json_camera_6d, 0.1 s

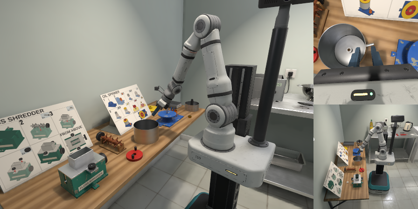R -15 57 1097, -55 72 42, 30 -31 90, 26. Base. Camera 542, -2 -95 -31
{"arm": {"position": [-0.015, 0.057, 1.097], "rotation": [-0.778, -0.626, 0.046, 0.299, -0.305, 0.904], "gripper": 0.026}, "base": [0.000, 0.000, 0.000]}

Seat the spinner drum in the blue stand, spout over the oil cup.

{"arm": {"position": [-0.015, 0.057, 1.097], "rotation": [-0.779, -0.626, 0.045, 0.298, -0.304, 0.905], "gripper": 0.026}, "base": [0.000, 0.000, 0.000]}
